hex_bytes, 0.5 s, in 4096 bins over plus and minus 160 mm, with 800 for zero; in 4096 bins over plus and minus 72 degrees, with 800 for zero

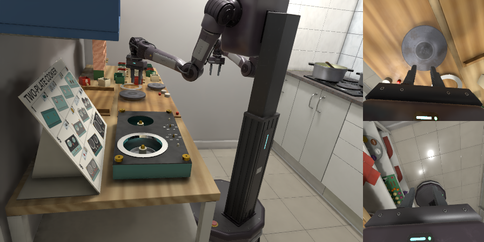R 275 397 1820, 0 100 0, 100 0 6, 46. L -221 398 1433, 1 100 -1, -92 1 40, 36. Base. Camera 496, 4 40 92, 100 -10 0

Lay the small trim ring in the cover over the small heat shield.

804802802800800800958310A688EC7FA8058CEAB1800800800
